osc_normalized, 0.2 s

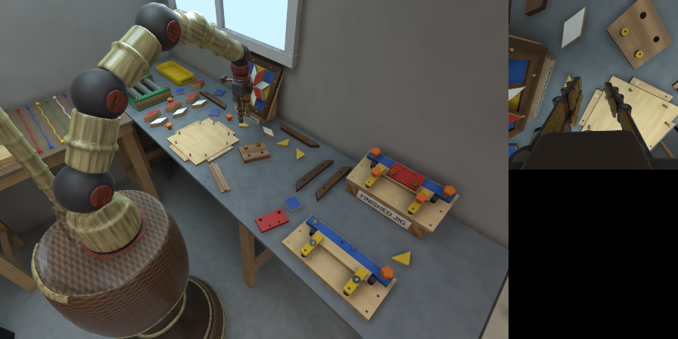R 731 154 114, 1 -1 -100, -92 -39 0, 42. Base. Camera 3 -594 820, 51 48 -71, 68 -74 -1

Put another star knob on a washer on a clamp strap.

[0.083, 0.290, -0.002, 0.001, 0.005, 0.129, 0.36, 0.000, 0.000, 0.000]
